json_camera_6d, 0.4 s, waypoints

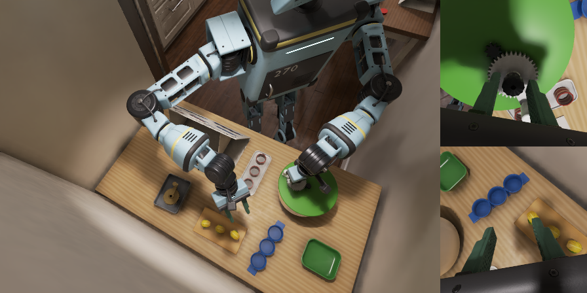R 64 230 819, 31 79 53, -89 44 -13, 50. L 292 123 902, 6 41 91, -94 32 -8, 37. Base. Camera 1047, -7 -41 -91
{"right": {"position": [0.064, 0.230, 0.819], "rotation": [0.337, 0.428, -0.839, -0.888, 0.441, -0.131], "gripper": 0.050}, "left": {"position": [0.292, 0.123, 0.902], "rotation": [0.325, 0.852, -0.410, -0.944, 0.320, -0.082], "gripper": 0.037}, "base": [0.000, 0.000, 0.000]}

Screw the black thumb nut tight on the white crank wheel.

{"right": {"position": [0.064, 0.230, 0.819], "rotation": [0.337, 0.428, -0.839, -0.888, 0.441, -0.131], "gripper": 0.050}, "left": {"position": [0.292, 0.123, 0.903], "rotation": [0.941, 0.279, -0.192, -0.333, 0.868, -0.369], "gripper": 0.037}, "base": [0.000, 0.000, 0.000]}
